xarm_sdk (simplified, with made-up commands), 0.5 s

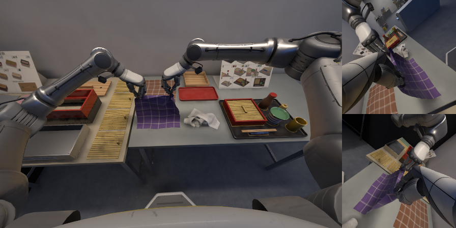R 627 -30 1049, 4 0 -100, 0 100 0, 0, tips 18 48 132, 24 63 135, 6 62 135, -11 56 131. L 616 138 1027, 4 0 -100, 0 100 0, 0, tips 17 -44 135, 24 -53 135, 6 -52 136, -11 -51 132. Base. Head -3 50. Camera 134 -3 1452, 64 -3 -77, -5 -100 0
right.set_servo_cartesian([626.7, -29.7, 1048.9, -179.9, 2.5, 179.9])
right.set_gripper_position(0)
right.move_thumb(18.4, 48.3, 131.7)
right.move_index(24.1, 62.7, 135.4)
right.move_middle(6.4, 62.1, 135.2)
right.move_ring(-11.4, 56.4, 131.1)
left.set_servo_cartesian([615.5, 138.3, 1027.1, 179.8, 2.6, -179.9])
left.set_gripper_position(0)
left.move_thumb(17.3, -43.9, 135.3)
left.move_index(23.8, -52.6, 135.1)
left.move_middle(5.9, -52.5, 136.4)
left.move_ring(-11.3, -51.2, 131.7)
base.move(0.0, 0.0, 0.0)
head.move(-2.9, 50.0)

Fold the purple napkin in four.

right.set_servo_cartesian([681.9, -30.6, 1012.9, -179.9, 2.9, 179.8])
right.set_gripper_position(4)
right.move_thumb(20.4, 67.1, 122.6)
right.move_index(22.2, 47.0, 129.1)
right.move_middle(6.0, 53.1, 131.0)
right.move_ring(-11.4, 56.4, 131.2)
left.set_servo_cartesian([671.7, 138.1, 994.2, 179.7, 3.0, -179.8])
left.move_thumb(20.1, -68.7, 125.4)
left.move_index(21.4, -40.8, 130.6)
left.move_middle(5.6, -45.3, 132.1)
left.move_ring(-11.3, -52.1, 131.7)
base.move(0.1, 0.2, 0.0)
head.move(-2.8, 50.0)
